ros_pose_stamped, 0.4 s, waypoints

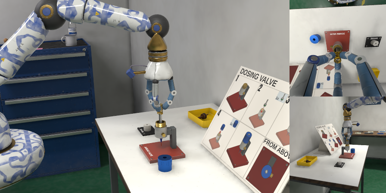R 588 -172 986, 0 0 -100, 61 79 0, 15, tips 0 -15 146, 13 7 147, -15 9 147. Camera 144 -1215 1351, 34 90 -28, 93 -36 -4
pose: {position: {x: 0.5882, y: -0.1718, z: 0.9857}, orientation: {x: -0.323, y: -0.946, z: 0.000, w: 0.001}}
gripper: {position: 0.0153}
thumb: {thumb_x: 0.0000, thumb_y: -0.0153, thumb_z: 0.1465}
index: {index_x: 0.0128, index_y: 0.0071, index_z: 0.1467}
middle: {middle_x: -0.0146, middle_y: 0.0086, middle_z: 0.1467}

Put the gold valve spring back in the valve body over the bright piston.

pose: {position: {x: 0.5886, y: -0.1719, z: 0.9541}, orientation: {x: -0.323, y: -0.946, z: 0.000, w: 0.001}}
gripper: {position: 0.0003}
thumb: {thumb_x: 0.0000, thumb_y: -0.0116, thumb_z: 0.1448}
index: {index_x: 0.0085, index_y: 0.0042, index_z: 0.1447}
middle: {middle_x: -0.0103, middle_y: 0.0062, middle_z: 0.1448}
